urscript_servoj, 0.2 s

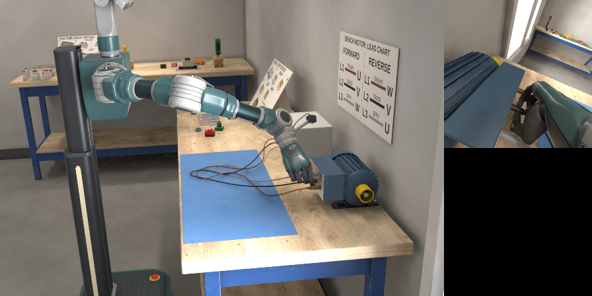R joints 94 45 -120 68 -122 69 -47, 682 -421 884, 34 -1 -94, 1 -100 1, 4, tips 17 33 106, 18 59 108, 6 46 63, -10 43 55, -22 42 50. Torso joints 681. Base. Camera 300 -1788 1502, 8 94 -33, 99 -9 -4
servoj([1.6403, 0.7807, -2.0959, 1.1835, -2.1260, 1.2068, -0.8132])
rq_move(243)
set_thumb([0.017, 0.033, 0.106])
set_index([0.018, 0.059, 0.108])
set_middle([0.006, 0.046, 0.063])
set_ring([-0.010, 0.043, 0.055])
set_little([-0.022, 0.042, 0.050])
set_torso([0.681])
set_base([0.000, 0.000, 0.0000])

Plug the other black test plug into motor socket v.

servoj([1.6395, 0.7818, -2.0963, 1.1833, -2.1271, 1.2051, -0.8123])
rq_move(230)
set_thumb([0.016, 0.029, 0.106])
set_index([0.017, 0.063, 0.108])
set_base([0.000, 0.000, 0.0001])
